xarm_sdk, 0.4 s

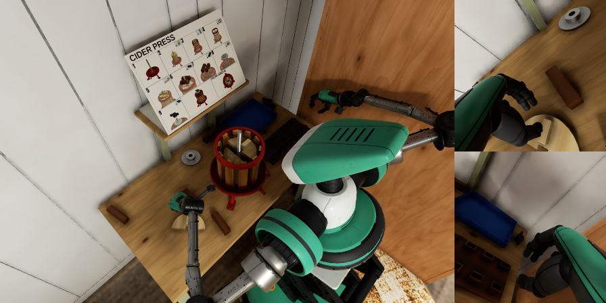R 383 -465 217, 28 -2 -96, 96 -2 28, 28, tips 15 25 124, 24 68 125, 6 68 125, -10 40 66, -22 39 59. L 498 274 82, -2 -2 -100, -100 2 2, 27, tips 15 -26 124, 23 -68 125, 6 -68 126, -10 -41 66, -22 -39 60. Base. Camera 2 517 1168, 43 -42 -80, -72 -70 -1
right.set_servo_cartesian([383.1, -464.5, 217.5, 163.5, 0.6, 88.5])
right.set_gripper_position(244)
right.move_thumb(14.9, 25.4, 124.4)
right.move_index(23.8, 67.9, 125.0)
right.move_middle(6.1, 68.2, 125.3)
right.move_ring(-9.9, 40.1, 65.9)
right.move_little(-21.6, 39.4, 59.0)
left.set_servo_cartesian([497.8, 274.3, 82.1, 178.8, -1.3, -91.3])
left.set_gripper_position(243)
left.move_thumb(15.1, -25.6, 124.3)
left.move_index(23.5, -67.9, 125.1)
left.move_middle(5.8, -68.2, 125.7)
left.move_ring(-10.1, -40.5, 65.9)
left.move_little(-21.5, -38.6, 59.8)
base.move(0.0, 0.0, 0.0)

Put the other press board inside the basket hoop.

right.set_servo_cartesian([383.3, -464.6, 217.3, 163.5, 0.6, 88.5])
right.set_gripper_position(246)
right.move_thumb(15.0, 24.9, 124.4)
right.move_index(23.7, 67.9, 124.9)
right.move_middle(6.1, 67.5, 125.1)
right.move_ring(-10.0, 40.0, 65.9)
right.move_little(-21.3, 39.4, 58.4)
left.set_servo_cartesian([501.7, 271.4, 80.6, 178.2, -1.6, -109.6])
left.set_gripper_position(246)
left.move_thumb(15.0, -25.7, 124.3)
left.move_index(23.4, -67.7, 125.0)
left.move_middle(5.8, -68.3, 125.7)
left.move_ring(-10.2, -40.6, 65.3)
left.move_little(-21.2, -38.6, 59.9)
